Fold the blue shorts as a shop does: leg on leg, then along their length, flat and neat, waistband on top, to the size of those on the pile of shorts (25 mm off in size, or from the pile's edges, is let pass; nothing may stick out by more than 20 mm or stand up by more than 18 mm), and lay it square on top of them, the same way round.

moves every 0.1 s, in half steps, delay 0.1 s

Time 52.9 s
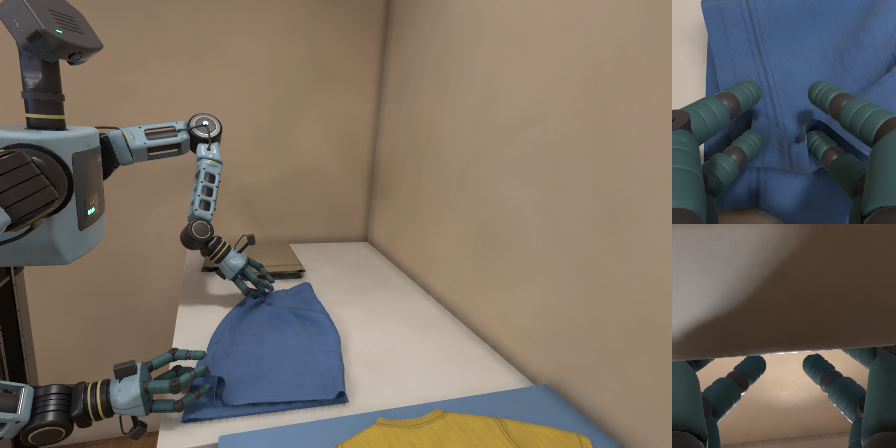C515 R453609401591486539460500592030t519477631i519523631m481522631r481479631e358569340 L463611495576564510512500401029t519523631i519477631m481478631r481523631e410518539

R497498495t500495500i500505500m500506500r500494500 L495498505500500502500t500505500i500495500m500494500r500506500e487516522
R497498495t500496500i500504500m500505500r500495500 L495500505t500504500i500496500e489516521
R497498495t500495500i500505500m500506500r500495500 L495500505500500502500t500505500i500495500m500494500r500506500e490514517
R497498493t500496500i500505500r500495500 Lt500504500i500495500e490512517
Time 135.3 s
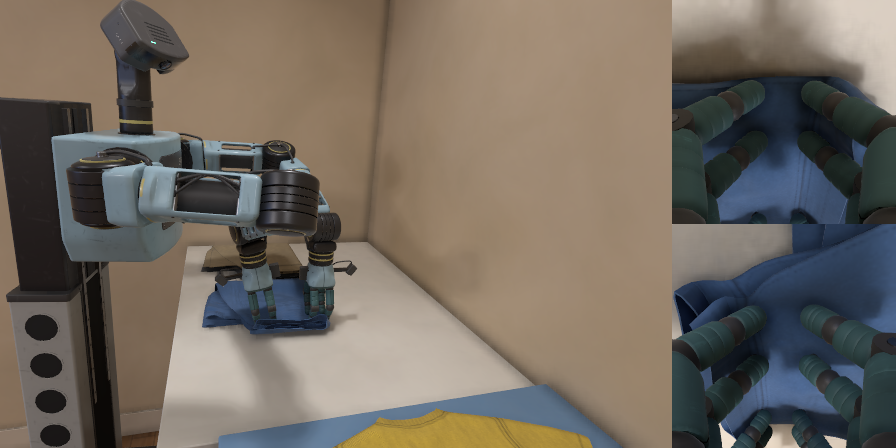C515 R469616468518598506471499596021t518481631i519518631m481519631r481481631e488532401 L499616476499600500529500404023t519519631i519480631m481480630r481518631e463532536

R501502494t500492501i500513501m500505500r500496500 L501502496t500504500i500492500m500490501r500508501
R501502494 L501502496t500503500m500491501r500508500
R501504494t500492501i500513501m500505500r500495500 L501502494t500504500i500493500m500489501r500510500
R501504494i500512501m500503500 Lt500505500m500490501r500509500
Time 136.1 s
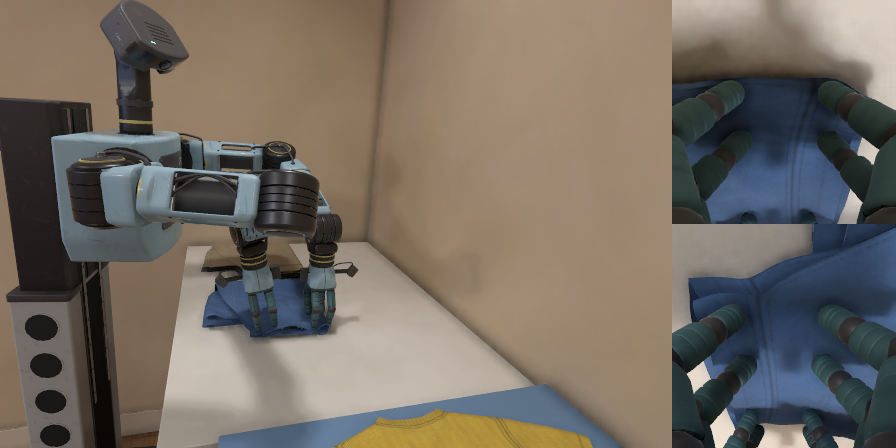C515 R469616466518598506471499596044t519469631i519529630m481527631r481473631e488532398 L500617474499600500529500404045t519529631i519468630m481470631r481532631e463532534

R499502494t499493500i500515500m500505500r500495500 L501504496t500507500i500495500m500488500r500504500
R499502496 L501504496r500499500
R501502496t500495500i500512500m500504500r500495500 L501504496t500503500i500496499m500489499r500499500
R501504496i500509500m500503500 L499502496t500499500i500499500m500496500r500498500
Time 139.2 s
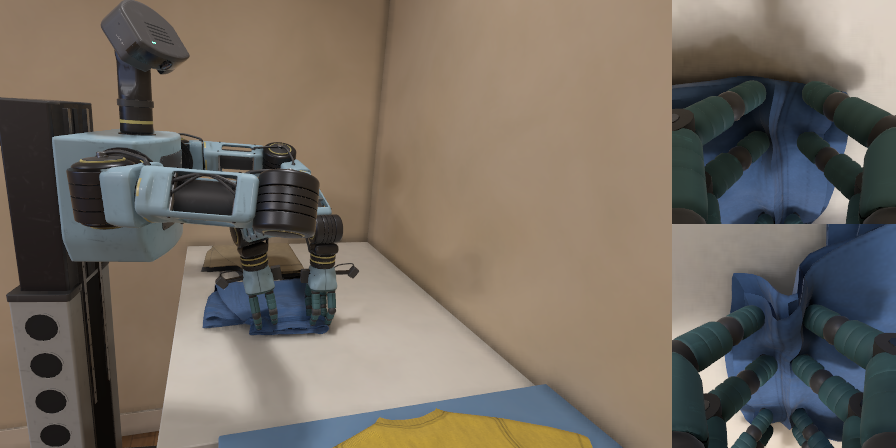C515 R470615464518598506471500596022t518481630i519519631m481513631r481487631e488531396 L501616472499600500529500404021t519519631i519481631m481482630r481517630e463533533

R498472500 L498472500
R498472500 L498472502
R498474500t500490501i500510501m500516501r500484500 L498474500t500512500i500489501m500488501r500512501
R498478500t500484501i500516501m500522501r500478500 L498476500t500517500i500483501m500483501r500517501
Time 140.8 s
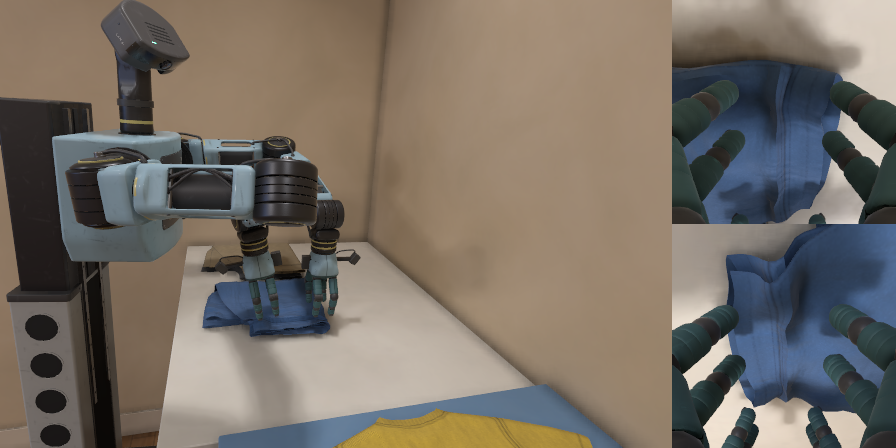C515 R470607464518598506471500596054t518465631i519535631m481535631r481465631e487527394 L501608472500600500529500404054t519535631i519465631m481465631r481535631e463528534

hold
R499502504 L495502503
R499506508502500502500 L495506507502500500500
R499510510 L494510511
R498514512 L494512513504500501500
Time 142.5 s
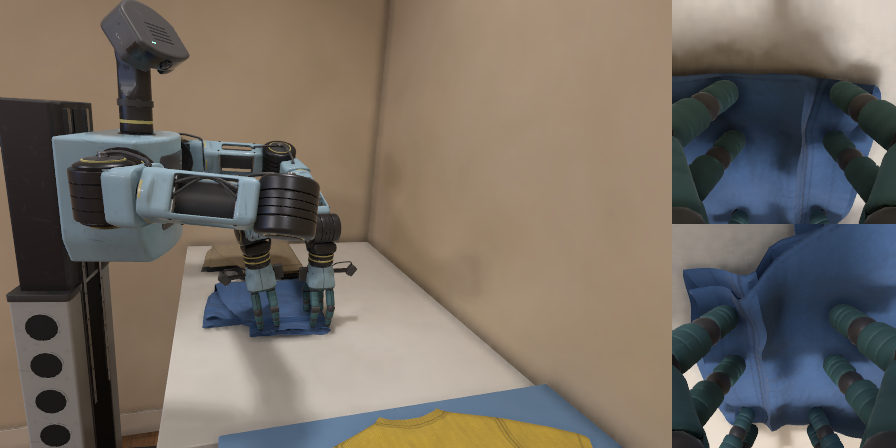C515 R470616468516598508471496596054t518465631i519535631m481535631r481465631e488533398 L499616476499600503529504404055t519535631i519464631m481465631r481536631e463532535

Lm500499500
hold
Ri500501501 Lm500498500
Li500500501
hold
Rt500497501i500503500m500502500r500497500 L498502500t500502500i500498501m500496500r500502500
R498500498 L498502498i500498500m500495500
R501500496t500495501i500506500m500504500r500496500 L499502496t500504501i500496500m500493500r500505500
R501500494t501496500i500506500r500497500 L501500496t500503501i500496500m500493500r500505500
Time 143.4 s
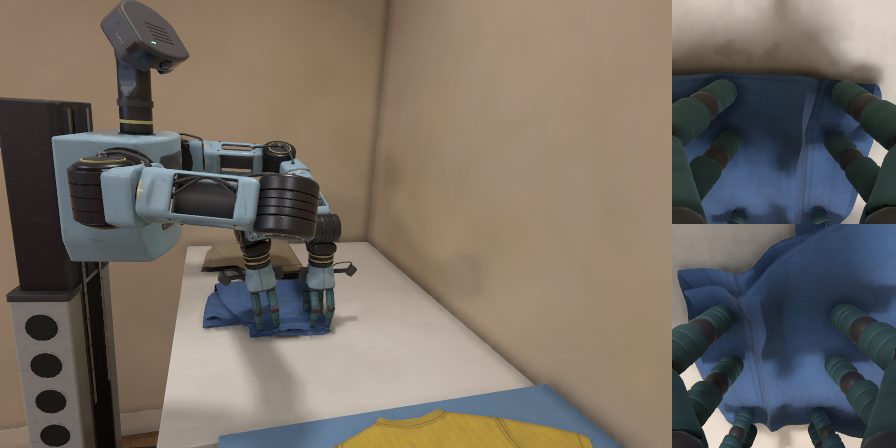C515 R470616468516598508471496596058t518462631i519537631m481536631r481463631e488533397 L499617476499600503529504404058t519537631i519463632m481463631r481536631e463532535

R501502494t501494500i500508500m500505500r500495500 L501500494t500505500i500493500m500492500r500508500
R501502494t500494500i500507500 L501502494i500494499m500493499r500507499
Rt500493500i500508499m500505500r500495500 L499502494t500505499i500492499m500492499r500509499
R499500494t500494500i500507499 L499500494t500503500m500493500
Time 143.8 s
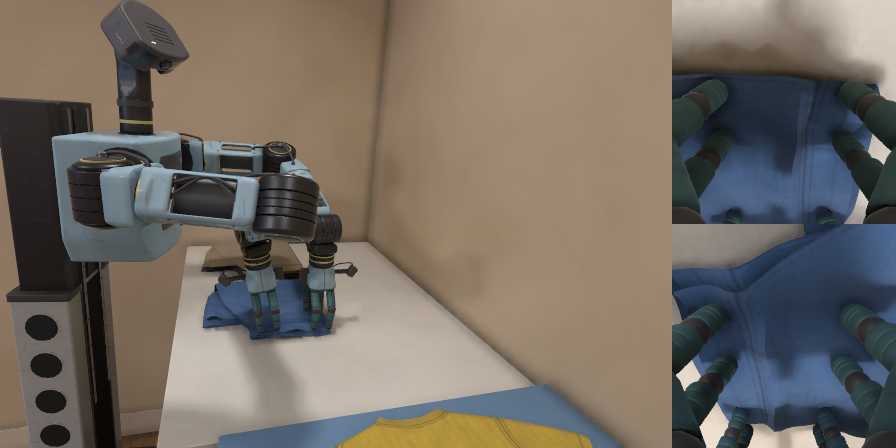C515 R470616467516598508471496596069t519457631i519543631m481541631r481459631e488533396 L500617475499600503529504404068t519542631i519457631m481457631r481543631e463532534

R499500494t500493499i500509499m500505500r500495500 L499500494t500504500i500493499m500492500r500508500
R501500494t500494499 L501500494i500494500r500502501
R501500494t500493499i500507500m500505500r500495500 Lt500504500i500493500m500493500r500501501
R501500494 L501500496
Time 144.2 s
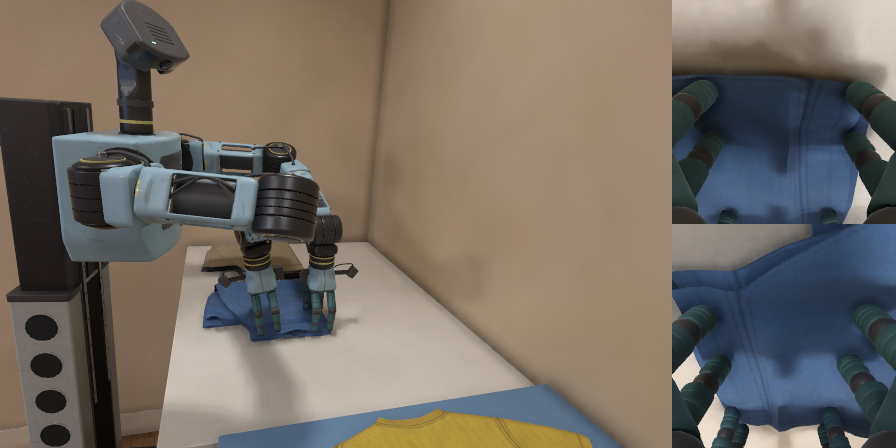C515 R471616466516598508471496596083t519451631i519550630m481545631r481455631e488533395 L500617474499600503529504404079t519546631i519451631m481451631r481549631e464533532

L499500496r500499500
R500500498t500499500i500501500
Rt500505501i500494501m500494500r500506500 Li500499500m500499500
Rt500512501i500484501m500485500r500514500 L498500500t500496501i500505501m500505501r500495501
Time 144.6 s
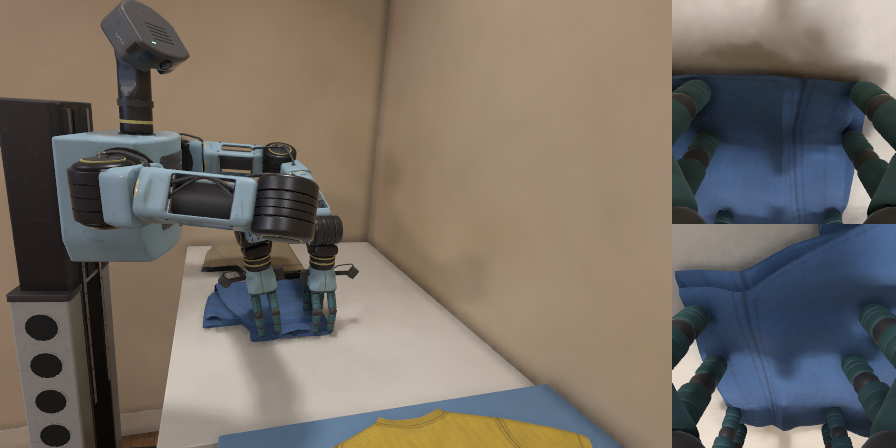C515 R471616465516598509471496596090t519447630i519553631m481548631r481452631e487533394 L500617473499600504529504404084t519548631i519448631m481447631r481548631e464533532

R498500500t500517501i500475501m500477499r500523499 Lt500492500i500512501m500512501r500489500
Rt500515499i500478499m500480498r500519498 Lt500489500i500518501m500518501r500484500
Rt500511499 Lm500515500
Rt500510499i500489498m500492499r500508499 Lt500493499i500510499m500512499
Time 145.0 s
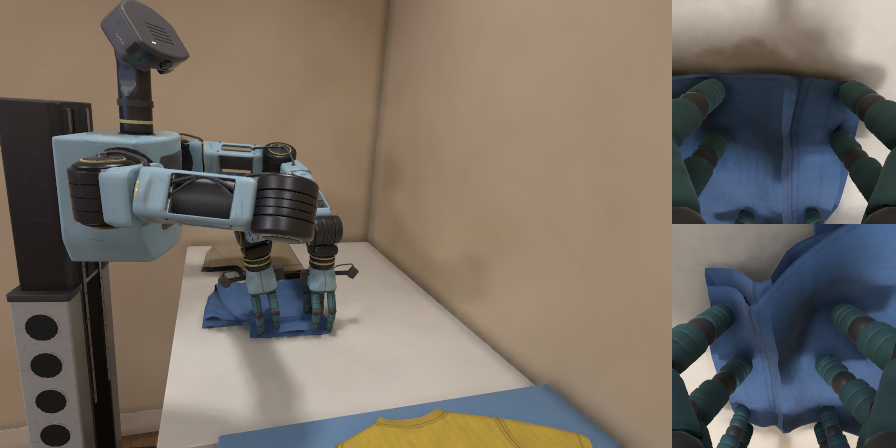C515 R471616465516598509471496596058t519462631i519536632m481529631r481470631e487533394 L500617473499600504529504404069t519541631i519456632m481454632r481540631e464533532

Rr500504500 Lt500494499i500506499m500509499r500495499
Ri500495499m500498500r500502500 Lt500495499r500496499
Rt500504500i500497500m500499501 Lt500496500
Rm500500501 Lr500498500
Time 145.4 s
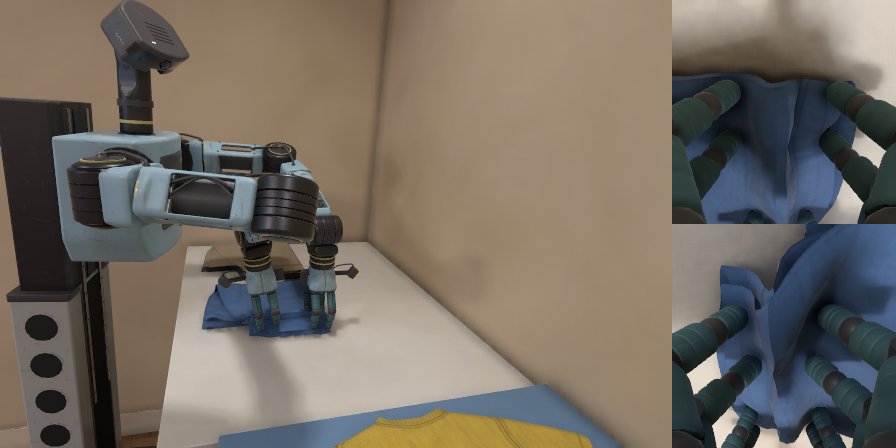C515 R471616465516598509471496596041t519472630i519528630m481522630r481477630e487533394 L500617473499600504529504404050t519532630i519466631m481463631r481532631e464533532

Rr500499501
Lt500498500
Ri500498500 Lt500499500
hold
Rm500501500
Lm500503500
Ri500499500
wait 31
R498498500 L498498500i500501500r500499500
R498494500t500500501m500502500r500499500 L498494500t500501500i500500499r500501500
R498490500m500503500r500497500 L500490500t500503500i500499500r500502500
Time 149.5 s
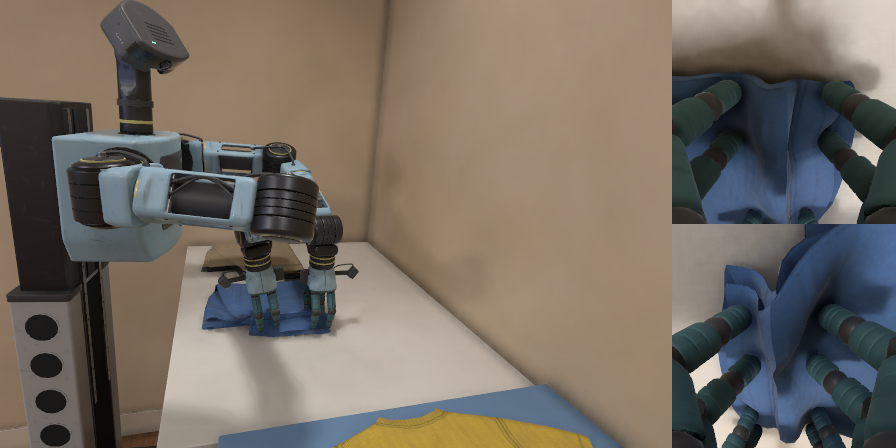C515 R471616465516598509471496596039t519473631i519529631m481523630r481476631e487533394 L500617473499600504529504404048t519531631i519466631m481463631r481531631e464533532

R498488500m500504500e500488498 L500488500i500499500r500503500
R498488500e500488498 L498486500
R498486500i500498500e501486496 L498486500
R498486500 L498486500
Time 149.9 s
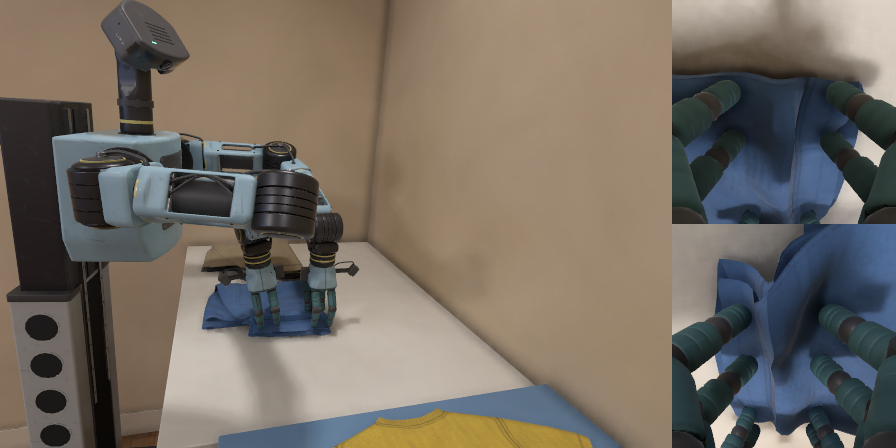C515 R471614465516598509471496596040t519473631i519529631m481526631r481474631e487531394 L500615473499600503529504404051t519533631i519466631m481465631r481534631e464532532

R498486500t500506499i500495500m500496500r500504500 L498486500t500495500i500505500m500505500r500495500
R500486500 L498486500
R500486500i500495500r500504500 L498486502i500505500m500505500
R498488500t500504500i500495500m500496500r500504500 L498486502t500496500i500505500m500505500r500495500
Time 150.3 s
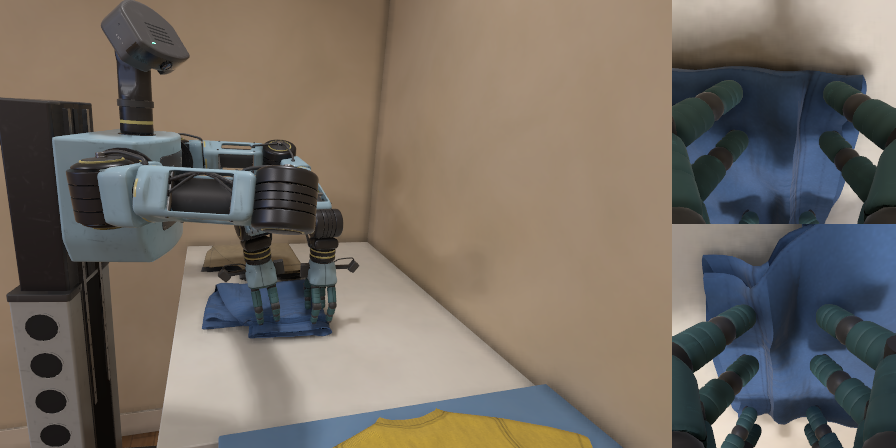C515 R471611465516598509471496596033t519477631i519526631m481525631r481475631e487530394 L500612473499600503529503404046t519530631i519468631m481468631r481531631e464531533

R498488500t500504500i500495500m500496500r500504500 L498486500t500496500i500505500m500505500r500495500
R498488500t500504501i500495500r500504501 L498488500t500496500i500505500m500505500
R498490500t500504501i500495500m500496501r500504501 L498488498t500496500i500505500m500505500r500495500
R498490498t500504500i500494500m500496501r500505500 L498490498t500496500i500505500m500505500r500495500
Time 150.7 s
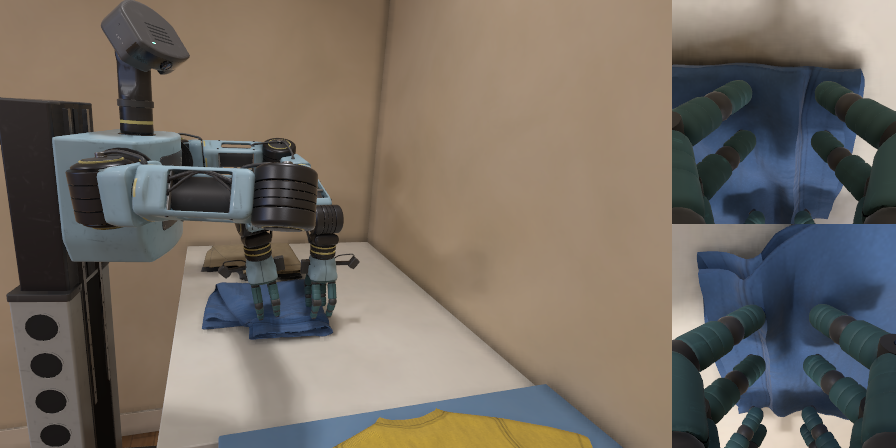C515 R471609465516598508471496596025t519482631i519523631m481521630r481480631e487529393 L500610473499600503529503404036t519526631i519473631m481474631r481526631e463530533

R499492496498500500500t500506500i500494500r500506500 L501490494498500498500t500496500i500505500m500505500
R499492492t500506500i500494500m500495500r500506500 L501490492t500496500i500505500m500505500r500496500
R499492490t500505500i500494500m500494500r500506500 L501492490t500496500i500505500m500505500r500496500
R500492488498500500500i500494500m500494500r500505500 L501492490498500500500t500496500i500505500m500505500r500496500
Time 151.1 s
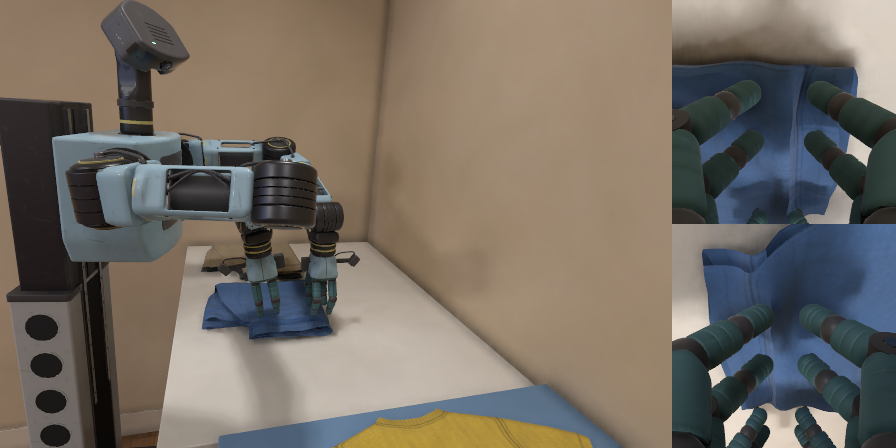C515 R471608464516598508471497596013t519488631i519517631m481517631r481485631e487528393 L501609472500600503529503404026t519521631i519479631m481479631r481522631e463529533

R500494488496500499500i500498499m500498499r500502499 L501494490496500499500t500496500i500505500m500505500r500496500
R498496488t500511495i500483492m500483492r500517492 L503494490t500496500i500505500m500505500r500496500
R498496488t499500500i500498500m500498500r500501500 L503494490t500496500i500505500m500505500r500496500
R499496490498500498500t500498501i500500501m500500501 L503496490t500496500i500505500m500505500r500496500
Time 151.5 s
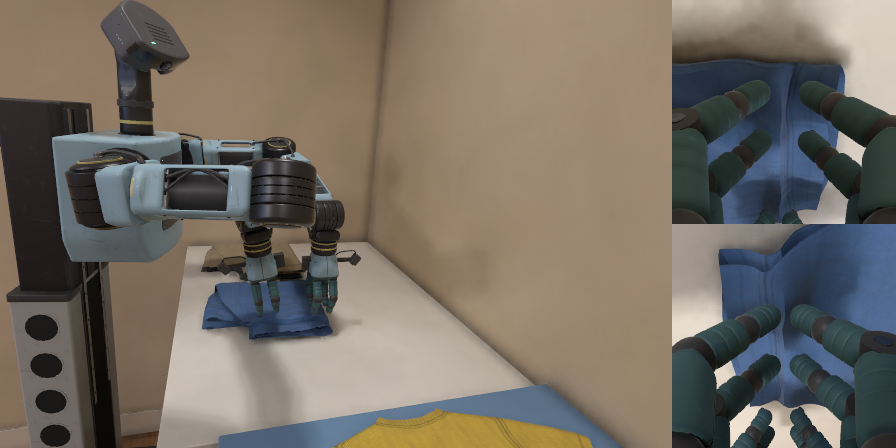C515 R471607462516599506471499596001t519492630i519510630m481510630r481492630e487527391 L501607470500600501529501404015t519516631i519485631m481485631r481517631e464529532

R499496490 L501496490498500498500t500496500i500504500m500504500r500496500
R499498494 Lt500496500i500503500m500503500r500496500
Lt500499500i500501500m500501500r500498500
Lt500495498i500509496m500510496r500491497
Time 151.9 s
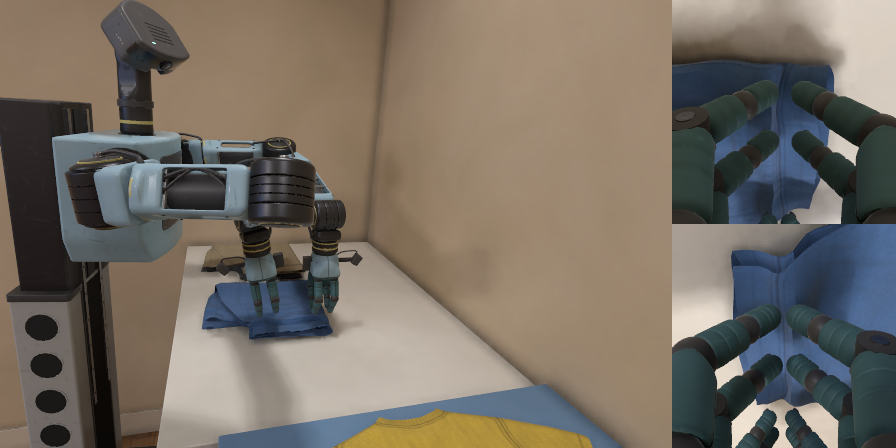C515 R471606460517598506471499596003t519491631i519509631m481509631r481491631e487526390 L502607469501600500529500404006t519511631i519489631m481489631r481513631e464529531

Lt500499500i500501500m500501500r500498500
Lt500495499i500508497m500508497r500492497
R498498502t500494500i500506500m500506500r500494500 L498498502t500494498i500510496m500509496r500491496
R491492509500500502500t500482500i500518500m500518500r500482500 L495492509t500502499i500501498m500501498r500499498
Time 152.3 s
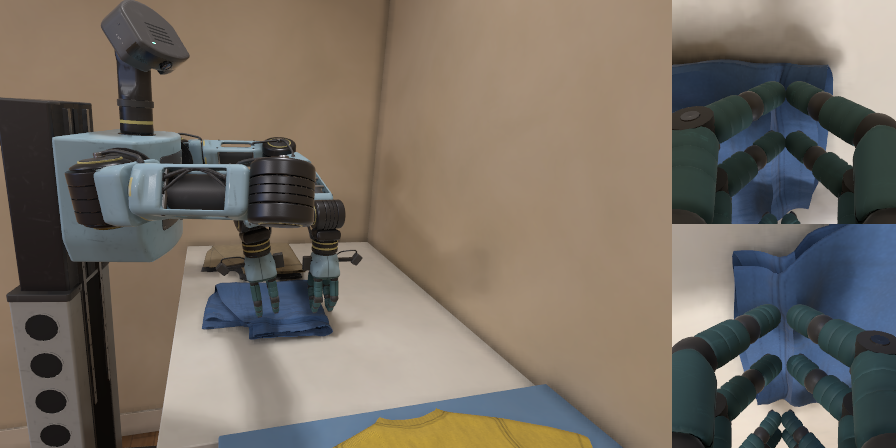C515 R471606460517598506471499596003t519491631i519510631m481509631r481491631e487526389 L502607469501600500529500404000t519508630i519493630m481493630r481508630e464529531

R483484518t500476500i500524500m500524500r500476500 L493484521500500498500t500516501i500484501m500484501r500515501
R478480527497500504500 L489478531501500496500t500525501i500472502m500472502r500526502
R475476531 L487474536503500496500t500523501i500473502m500474502r500525502
R471474534497500504500 L486472540503500496500m500482501
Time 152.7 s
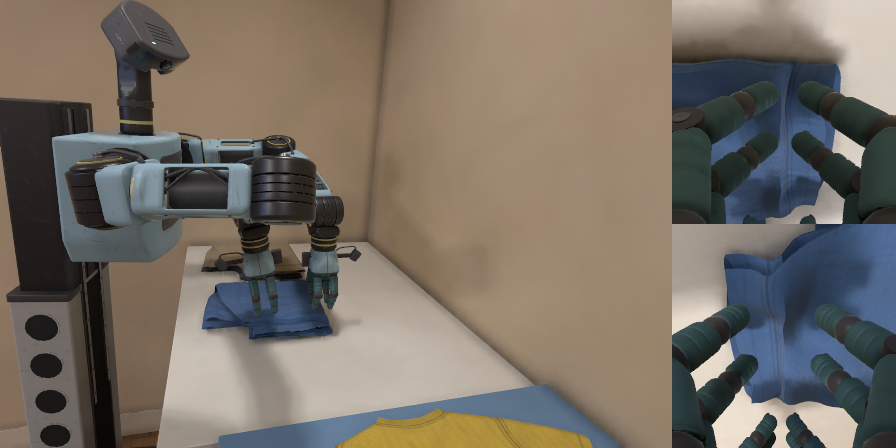C515 R469604462515599505471500596044t519469632i519529631m481529631r481471632e487526392 L501605471502600500529500404021t519521631i519484630m481483630r481518630e463527534

R469474536499498504500 L486472542503500496500
R468474540499500506500 L484474544501500494500r500503500
R465476544499500506500 L483474548503500494500e478474543
R465476545497500506500 L482476552503500494500e476474543
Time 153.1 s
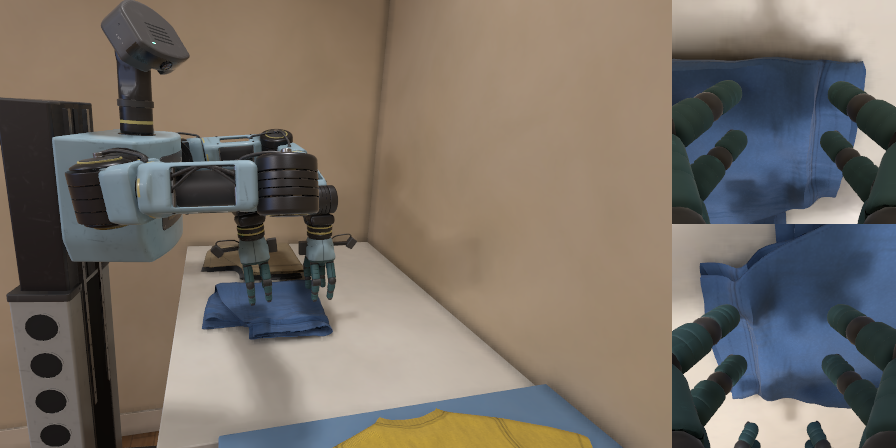C515 R465600468513599504470500596052t519466631i519534631m481534631r481466631e487525400 L499601478504600501529500404051t519534631i519467631m481467631r481533631e460523542

R463478547497500506500 L482478554503500494500
R463482549499500506500 L482480556503500494500
R461486549499500506500 L480484556503500494500
R460490551499500506500e487498559 L480488558503500494500
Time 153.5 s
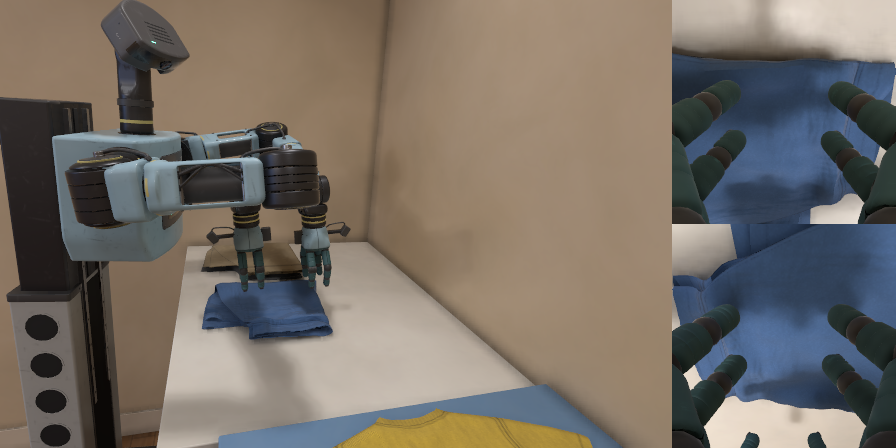C515 R458596477509600502471501596053t519466631i519534631m481534631r481466631e487524410 L496596488509600502529500404052t519534631i519466631m481466631r481534631e455519550

R460490551499500506500e486500559 L480490558503500494500
R462492551 L482490558503500494500
R464492551499498504500 L482492556
R465494549499498506500 L482494556503500496500
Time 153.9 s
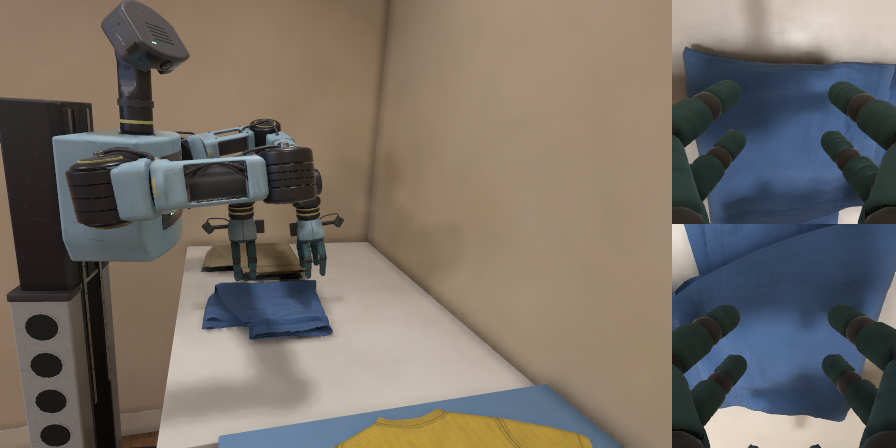C515 R452594486506600501471501596053t519466631i519534631m481534631r481466631e484524420 L493594499513599504529500404052t519534631i519466631m481466631r481534631e448517559

R465494547 L482494554503500494500
R467494546501500504500 L482494552503500494500
R467496544499500504500 L483494550503500494500
R470496542499500504500 L483496546
